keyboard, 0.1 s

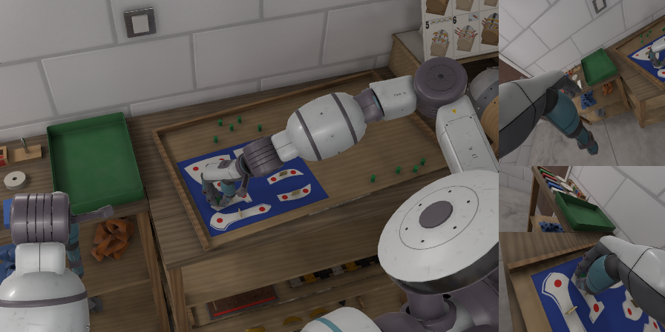R -69 1183 997, -2 100 2, -86 -3 52, 1, tips 22 47 153, 34 68 154, 9 69 154. L -350 911 652, 0 100 0, 45 0 -89, 119, tips 21 14 152, 30 -130 154, 6 -130 154. Base. Camera 1221, 1 72 69, 100 -1 0

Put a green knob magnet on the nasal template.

R> x1
